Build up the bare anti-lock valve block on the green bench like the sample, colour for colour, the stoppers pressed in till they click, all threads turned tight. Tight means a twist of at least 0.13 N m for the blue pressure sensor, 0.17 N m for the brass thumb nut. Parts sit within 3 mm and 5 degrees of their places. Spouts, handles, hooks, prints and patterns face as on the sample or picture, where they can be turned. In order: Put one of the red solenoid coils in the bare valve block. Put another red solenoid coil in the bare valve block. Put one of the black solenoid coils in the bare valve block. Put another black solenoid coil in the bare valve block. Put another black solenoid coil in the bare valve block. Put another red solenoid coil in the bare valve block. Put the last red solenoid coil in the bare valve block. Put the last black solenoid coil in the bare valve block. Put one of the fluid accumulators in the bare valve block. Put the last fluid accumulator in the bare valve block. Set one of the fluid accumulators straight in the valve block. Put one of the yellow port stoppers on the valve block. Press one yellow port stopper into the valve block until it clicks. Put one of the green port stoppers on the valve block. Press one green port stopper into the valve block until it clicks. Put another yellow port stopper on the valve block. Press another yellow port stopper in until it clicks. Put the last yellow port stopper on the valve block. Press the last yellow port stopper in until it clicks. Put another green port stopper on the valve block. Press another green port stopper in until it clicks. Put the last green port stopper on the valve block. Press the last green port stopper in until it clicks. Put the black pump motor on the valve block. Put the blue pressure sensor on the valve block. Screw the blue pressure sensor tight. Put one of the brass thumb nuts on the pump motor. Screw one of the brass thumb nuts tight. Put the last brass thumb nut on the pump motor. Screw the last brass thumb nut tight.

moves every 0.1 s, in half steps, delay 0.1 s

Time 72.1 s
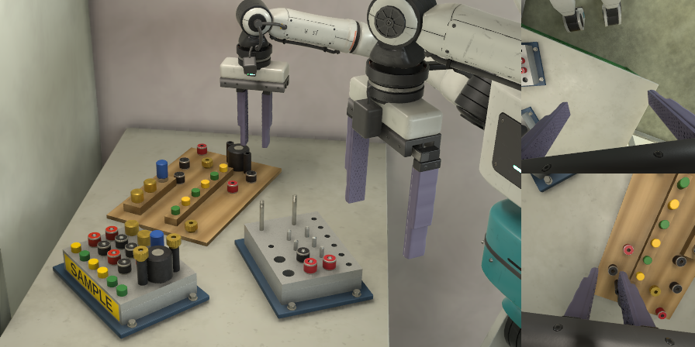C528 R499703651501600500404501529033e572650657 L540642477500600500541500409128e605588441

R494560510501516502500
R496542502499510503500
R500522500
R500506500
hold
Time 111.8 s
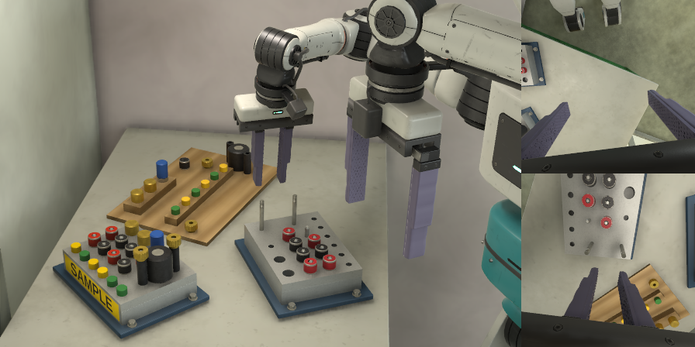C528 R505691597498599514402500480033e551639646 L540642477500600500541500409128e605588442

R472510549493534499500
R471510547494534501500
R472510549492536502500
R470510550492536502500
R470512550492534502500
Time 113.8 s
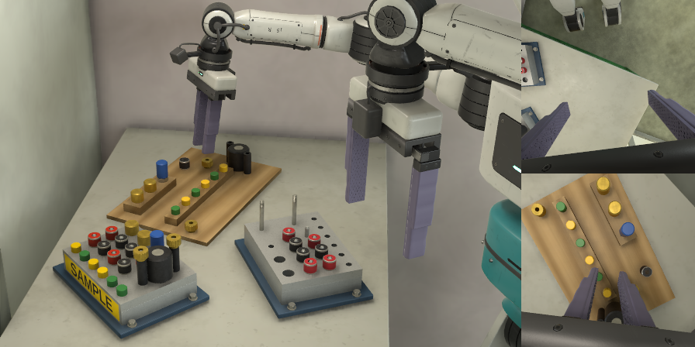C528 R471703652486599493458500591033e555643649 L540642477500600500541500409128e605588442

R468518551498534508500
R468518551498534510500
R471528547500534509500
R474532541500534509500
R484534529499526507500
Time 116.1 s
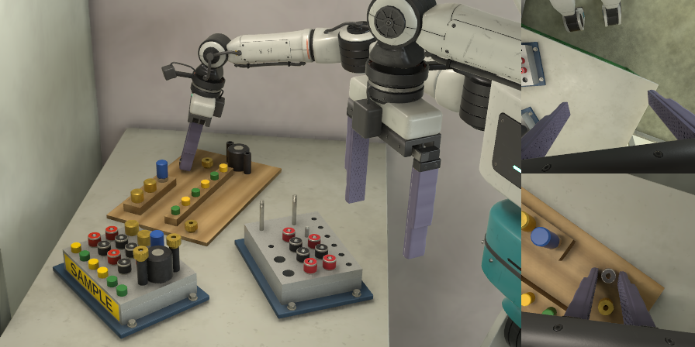C528 R462721667474597499498500600033e551645646 L540642477500600500541500409128e605588442

hold
hold
hold
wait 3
R499482498500498500500
R501462497500496500500
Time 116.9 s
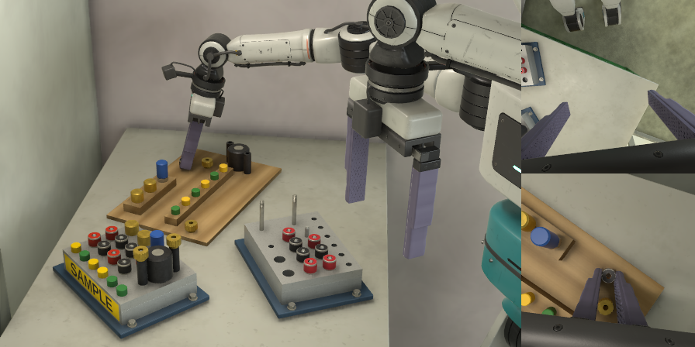C528 R462719667474597499497500600021e551645646 L539642477500600500541500409128e605588442

R503440494500490500500
R508424489500482500500
R515412476500476500500
R523410467500474500500
R534420450500474500500
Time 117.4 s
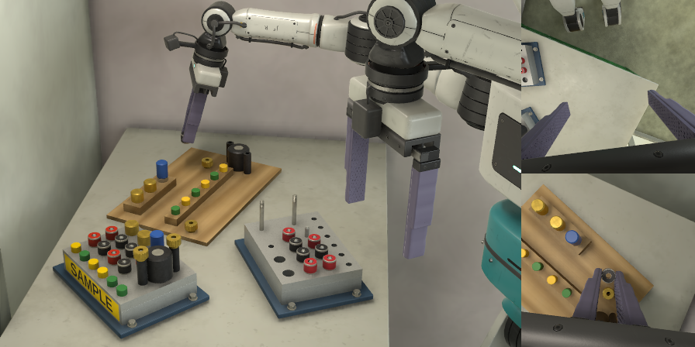C528 R465699662474596495480499598021e556642649 L540642477500600500541500409128e605588442

R545434435499474498500
R554454423499474498500
R561472415499472498500
R564488411499472498500
R563498410498472496500
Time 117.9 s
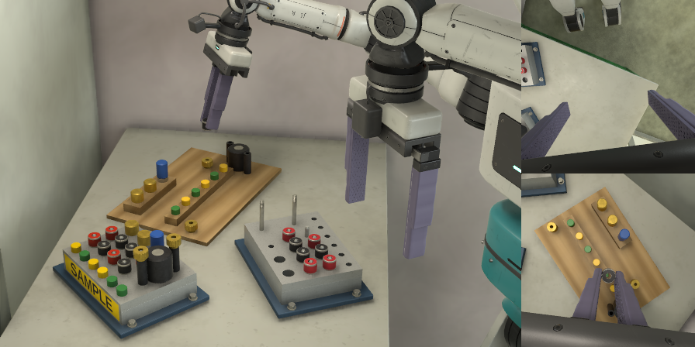C528 R480687642475596490456498590021e567645656 L540642477500600500541500409128e605588442

R565502409498472496500e529518512 Le498500501
R565500409496474497500e525518509
R564500407496474497500e519514506
R565502409498472496500
R565500409499472498500
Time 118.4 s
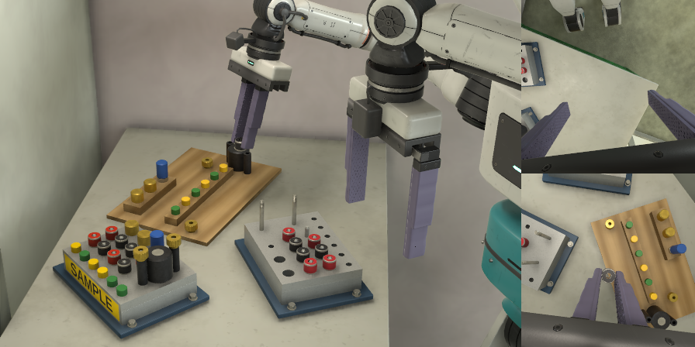C528 R497686617479597484435499576021e574649658 L540642477500600500541500409128e605588442

R565500410497472499500
R565502409496472497500
R566504408498472496500
R565508409498474496500
R562512412499474498500
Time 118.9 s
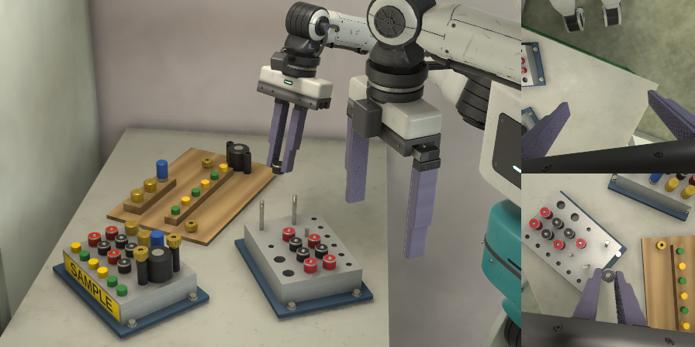C528 R514687594484597480418499558021e574648658 L540642477500600500541500409128e605588442

R555522425499476498500
R543532441496480497500
R526546463496486497500e501508497
R510556485499492498500
R503548496
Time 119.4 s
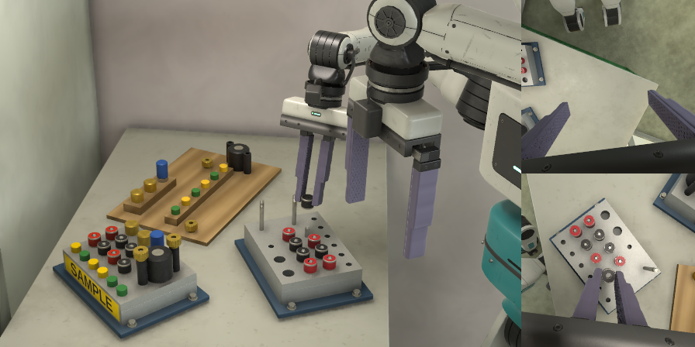C528 R524697580489597477410500544021e572648657 L540642477500600500541500409128e605588442

R501536502
R500520500
hold
R500500500
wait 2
R500502500
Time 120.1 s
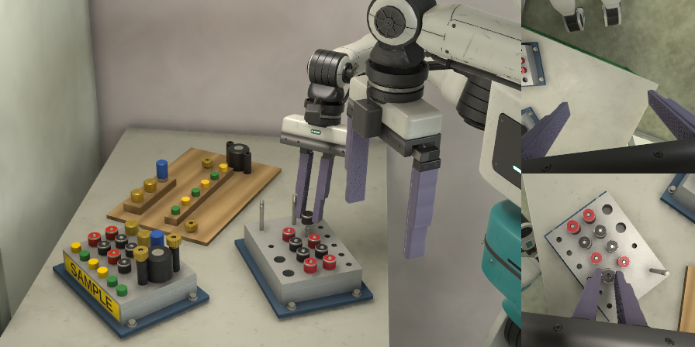C528 R524702581489597477410500544021e573648658 L540642477500600500541500409128e605588442

R500506500
R500510500
R500510500
R500510500
R500510500
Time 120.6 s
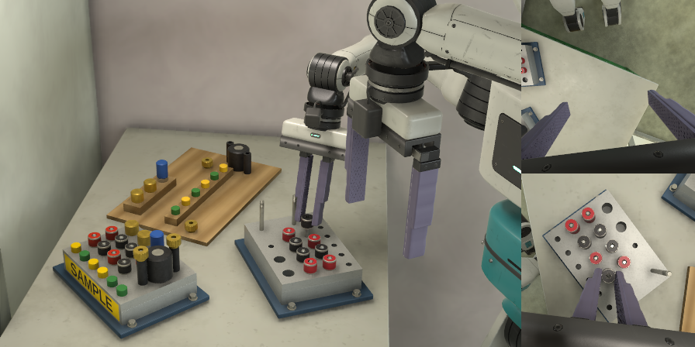C528 R524704580489597477410500544021e573648658 L540642477500600500541500409128e605588442

R500510500
R500510500
R500508500
R500508500
R500510500
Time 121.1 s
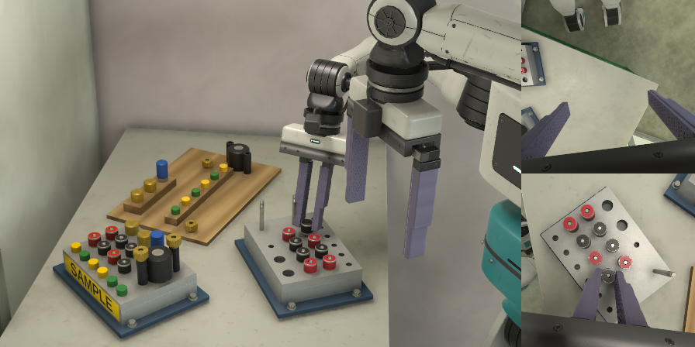C528 R524707580489597477410500544021e573648658 L540642477500600500541500409128e605588442

R500510500
R500510500
R500510500
hold
hold
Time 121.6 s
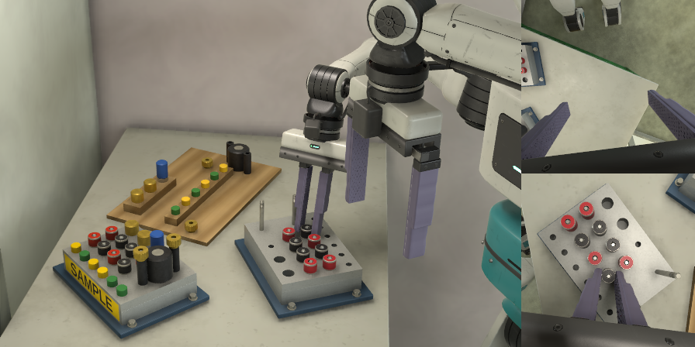C528 R524709580489597477410500544021e574648658 L540642477500600500541500409128e605588442

hold
R500500500500500500510
R500500500500500500504
R500498500
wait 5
R500482500
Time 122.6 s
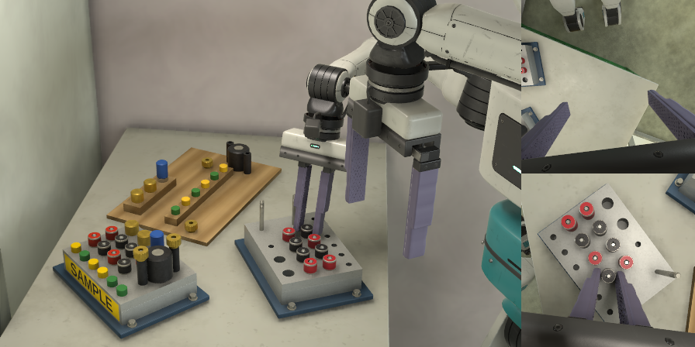C528 R524709580489597477410500544025e574648658 L540642477500600500541500409128e605588442

R500462500
R500440500
R498426501
R493434504500502500500
R482454509500506500500
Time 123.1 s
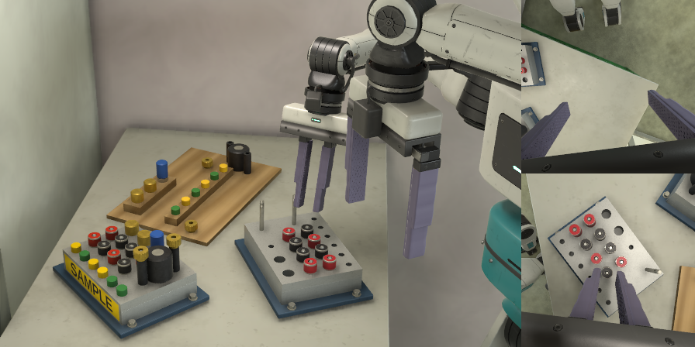C528 R523693581488597477410500544025e571647657 L540642477500600500541500409128e605588442

R453472523500514500500
R425484538500522500510
R409496546500524500500
R404506549500526500500
R402512550500528500500
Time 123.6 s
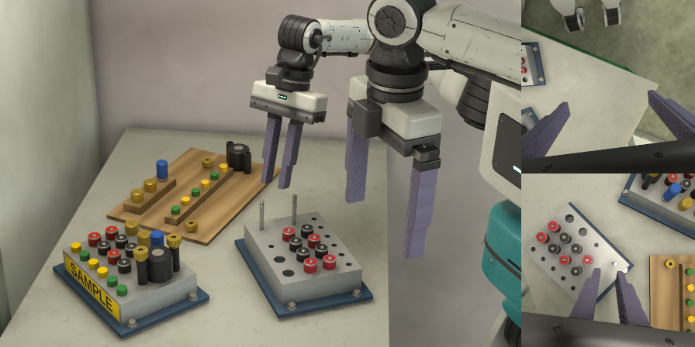C528 R504690591485597479420501560035e566645655 L540642477500600500541500409128e605588442

R402516550501528502500
R402518550501528502500
R400518551501528502500
R401518553501528502500e459486474
R401518553502528504500e457482471
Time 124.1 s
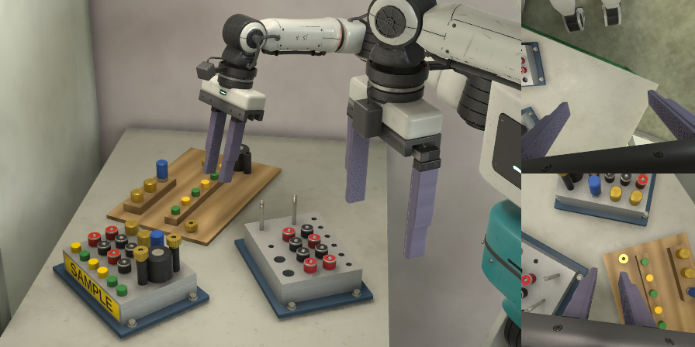C528 R477694604481597483439501579035e556642650 L540642477500600500541500409128e605588442

R402518550502528504500e454484465
R402520550501528502500e448486458
R402522550501528502500e443488449
R407528550502526504500
R419534543502524504500
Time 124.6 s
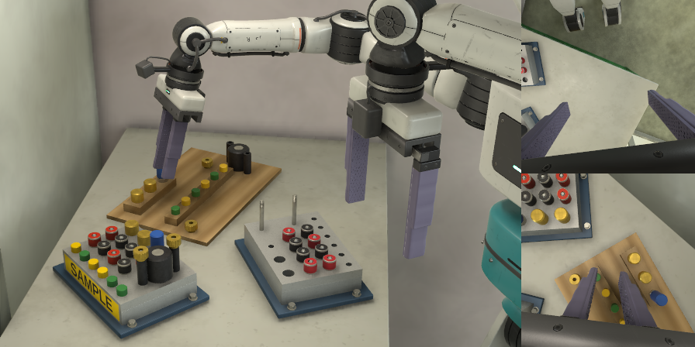C528 R451700618477597489461501592035e541638637 L540642477500600500541500409128e605588442

R437540534501520502500
R459540522503514501500
R481534510504510503500
R493520504
hold
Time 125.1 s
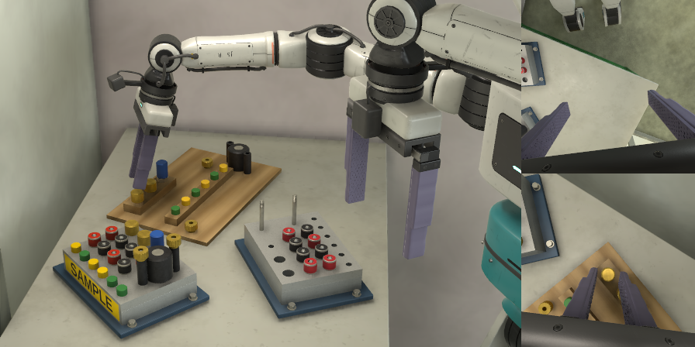C528 R442709623475597493472500596035e534641628 L540642477500600500541500409128e605588442

hold
hold
R499508498
R499514498
R499518498
R499518498
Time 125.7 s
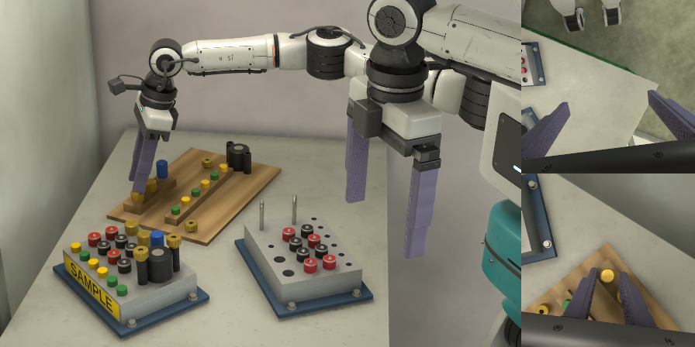C528 R441711623475597493472500596035e533642628 L540642477500600500541500409128e605588442

R499516498
R500516500
R500518500
R500516500
R500508500
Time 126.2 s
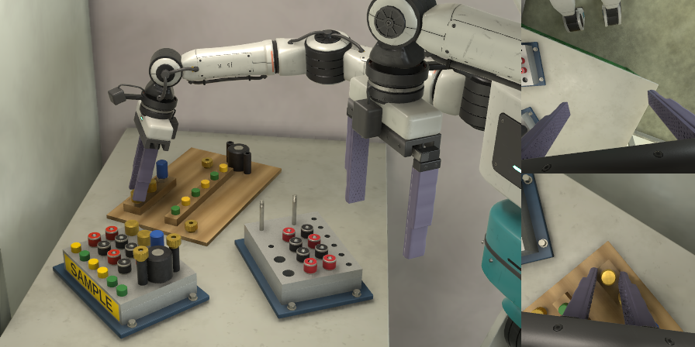C528 R441716623475597493472500596035e533644627 L540642477500600500541500409128e605588442

hold
hold
R500500500500500500479
hold
hold
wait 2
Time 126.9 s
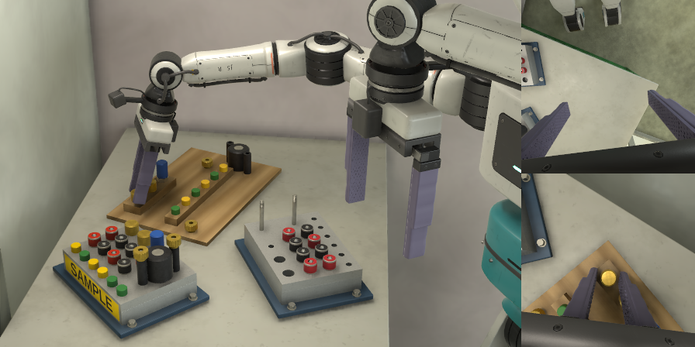C528 R441716623475597493472500596025e533644627 L540642477500600500541500409128e605588442

hold
hold
hold
R500484500
R502466499
R510454493
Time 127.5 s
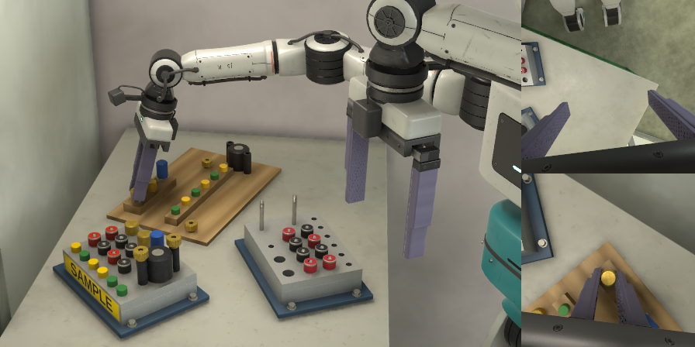C528 R441713623475597493472500596024e534643628 L539642477500600500541500409128e605588442

R519454481
R540458460
R561464440
R573474429
R576482425
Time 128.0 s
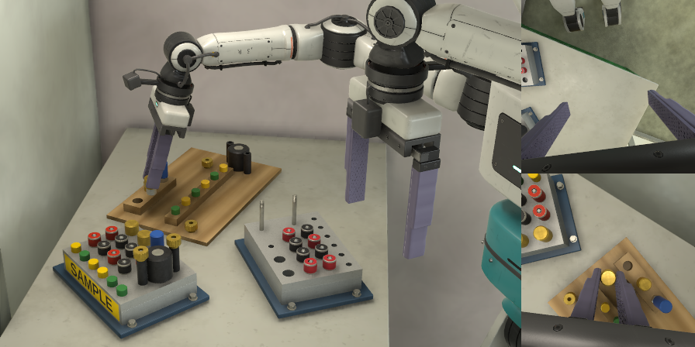C528 R454702610474596494472499596024e543639639 L540642477500600500541500409128e605588442

R576488425
R576490425
R576492425e516498514
R578492424e512496510
R578492424e504496503
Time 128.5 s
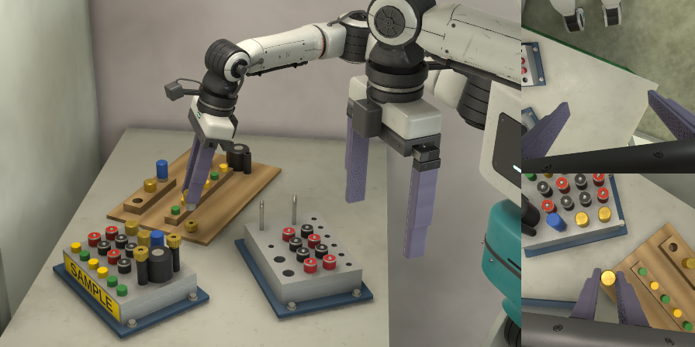C528 R474699590474596493472499596024e549639644 L540642477500600500541500409128e605588442

R577492423e495494496
R575492424e491492491
R575492424e487490489
R578494424e482488483
R576494425e476484477
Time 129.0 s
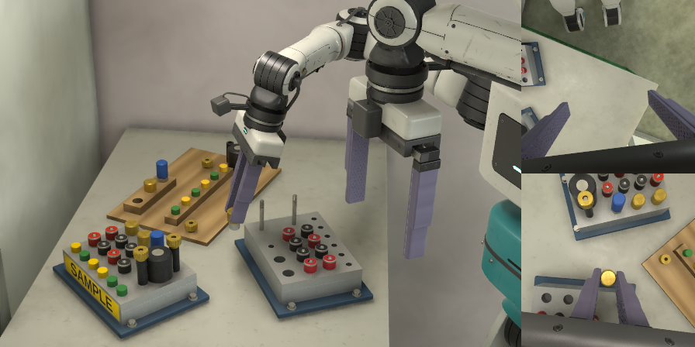C528 R495697570474596493472499596024e546637642 L540642477500600500541500409128e605588442

R574498426499500498500e471484470
R572504427e467482463
R561514440
R546522455
R526528472
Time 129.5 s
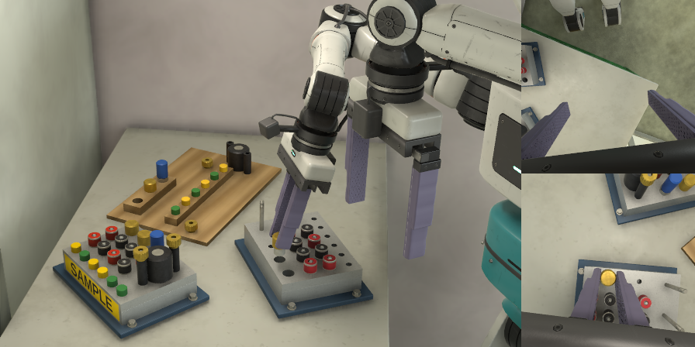C528 R513699552474596493472499596024e538633632 L540642477500600500541500409128e605588442

R512528489
R504516495
R502506499
hold
hold
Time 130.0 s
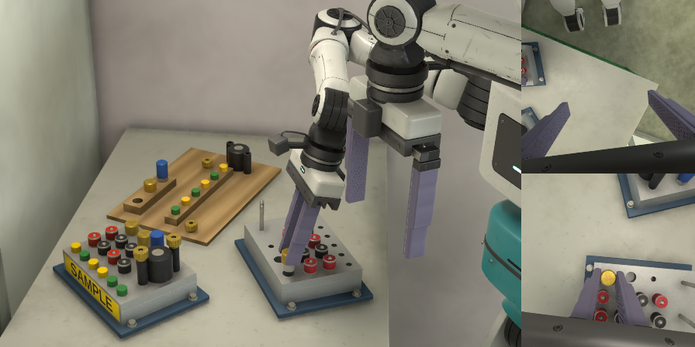C528 R514703551475597493472500596024e536634631 L540642477500600500541500409128e605588442

hold
R498502501
R496508502
R499510503
R500510500
R500510500
R500510500
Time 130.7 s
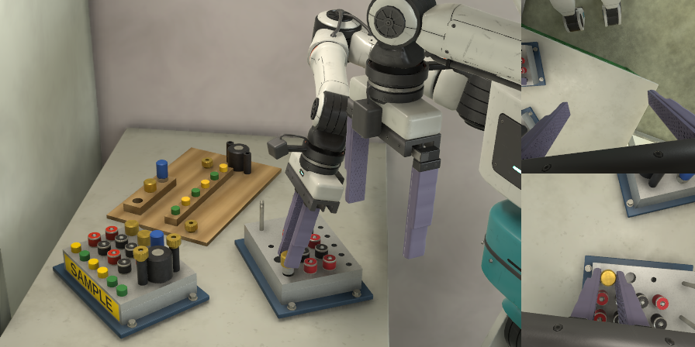C528 R514705551475597493472500596024e536635631 L540642477500600500541500409128e605588442

R500510500
R500516500
R500520500
R498524501
R498528501
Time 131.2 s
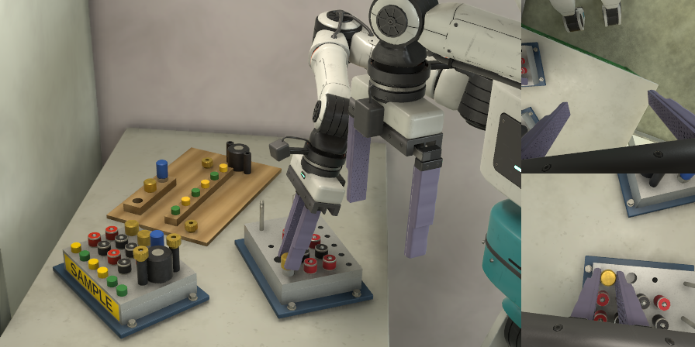C528 R514706551474596493472500596024e536636631 L540642477499600500541500409128e605588442

R499526503
R501530502
R501532502
R501532502
hold
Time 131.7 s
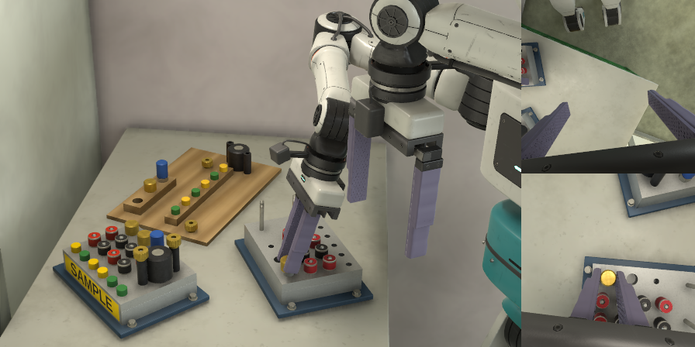C528 R514707551473596492472500596024e536636631 L540642477499600500541500409128e605588442

R497502499500500500500 L496502500
R501502502501500497500
hold
hold
hold
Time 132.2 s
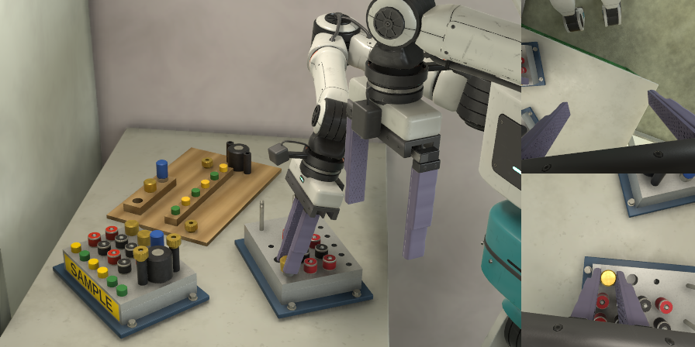C528 R514708551474596492472500596024e536636631 L540642477500600500541500409128e605588442

hold
R503508501501500497500
R504514503
R504520503
R504526503
R504532503
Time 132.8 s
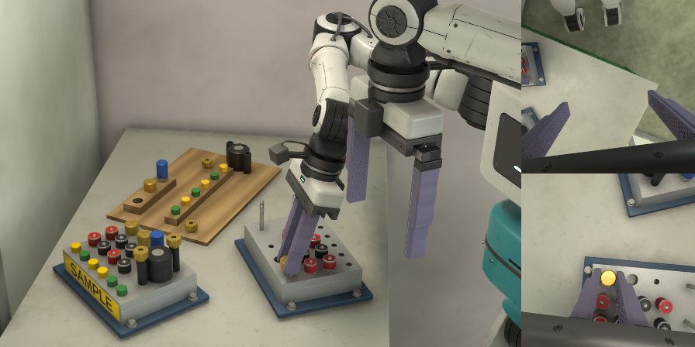C528 R514708551473596492472500596024e536637631 L540642477499600500541500409128e605588442

R504538503
R504542503
R504544503
R504540503
R504534503
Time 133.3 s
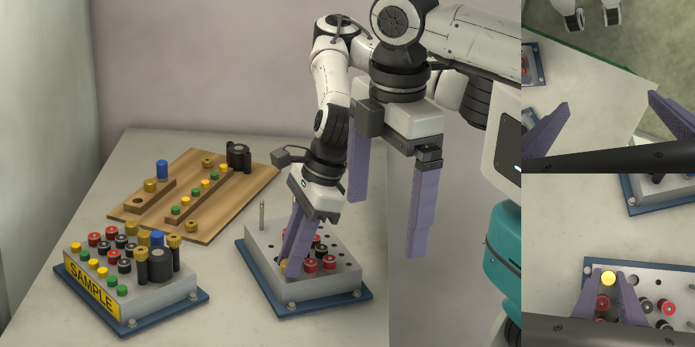C528 R514710551472596492472500596024e536637631 L540642477499600500541500409128e605588442

R504526503
R504516503
R504508503
R504500503
R504498503
hold
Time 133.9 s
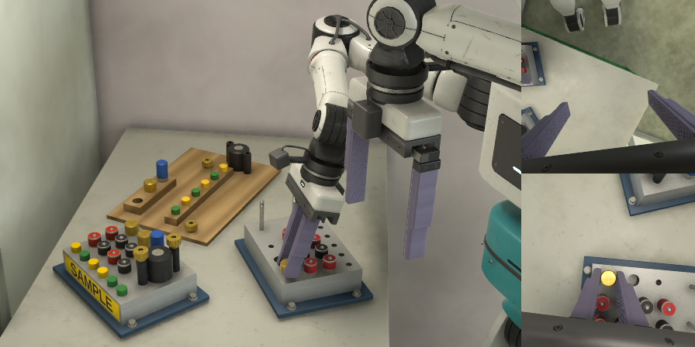C528 R514710551474596492472500596024e536638631 L539642477500600500541500409128e605588442

hold
R504500503501500497510
R504502503501500497508
hold
hold
hold
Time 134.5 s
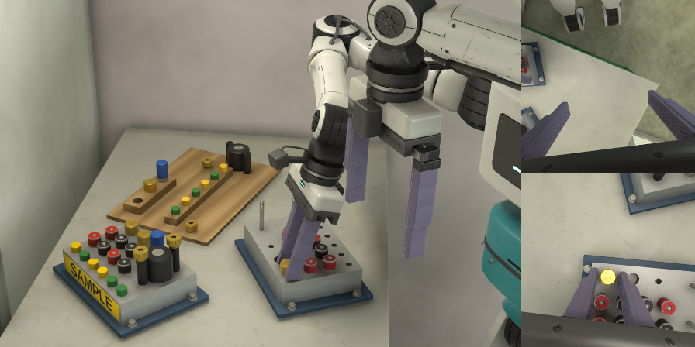C528 R514710551475596492472500596034e536638631 L540642477500600500540500409128e605588442

hold
hold
hold
R499482498
R498464501
R494454506500502500500
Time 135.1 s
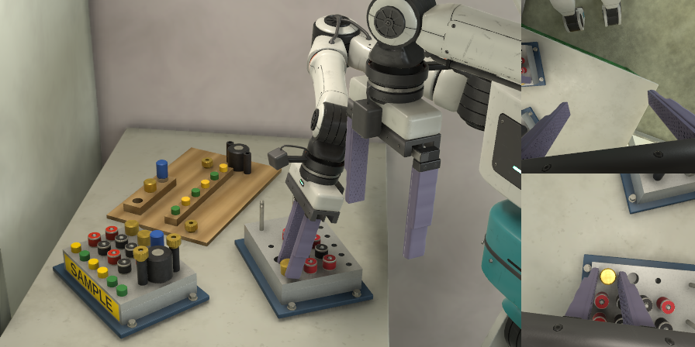C528 R514707551475596492472500596032e537636631 L539642477500600500541500409128e605588442

R488454516500504500500
R467462540500506500500
R446474565500508500504e537504544
R435486578500510500500e540510545
R432496584502510499500e537514539
